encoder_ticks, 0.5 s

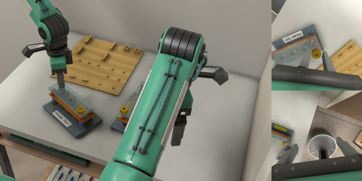R joints 49 5 -50 89 43 -115 58, 578 10 301, 0 0 -100, 0 -100 0, 110. L joints 25 78 -76 121 48 -56 -123, 313 408 101, 1 0 -100, -6 100 0, 33. Torso joints 856. Base. Camera 384 -531 917, 14 72 -68, 99 -15 5
2609,2108,1477,3063,2541,734,2705,110,2338,2941,1181,3421,2600,1414,650,33,856,0,0,2048

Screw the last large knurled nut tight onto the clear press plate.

2609,2108,1477,3062,2541,735,2704,110,2403,2939,1233,3497,2671,1294,663,77,856,0,0,2048
